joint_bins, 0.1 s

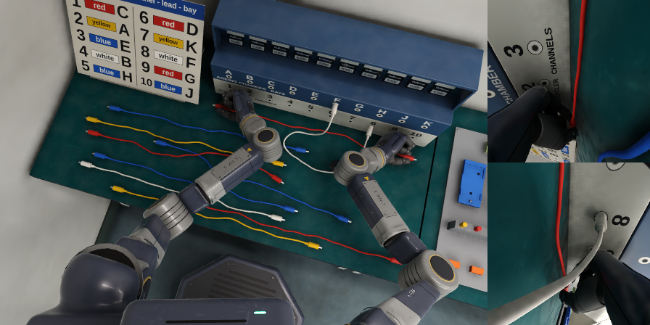R joints 34 54 -95 66 -10 -78 38, 609 -329 15, 4 -83 -56, 100 2 3, 0, tips 14 35 124, 16 57 126, 7 44 68, -10 40 60, -21 40 54. L joints -2 35 -40 57 -43 -81 25, 604 207 16, 1 83 -56, -100 -2 -4, 0, tips 14 -36 125, 17 -58 126, 7 -44 68, -10 -40 61, -21 -40 55. Torso joints 581. Base. Camera 149 -10 1148, 27 9 -96, 29 -96 -1

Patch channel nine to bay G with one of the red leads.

142 129 120 149 126 125 124 0 128 125 129 128 131 129 128 128 128 128 128 127 128 128 128 135 118 125 150 125 126 116 0 128 131 129 127 125 130 128 128 128 128 128 127 128 128 128 128 128 128 128
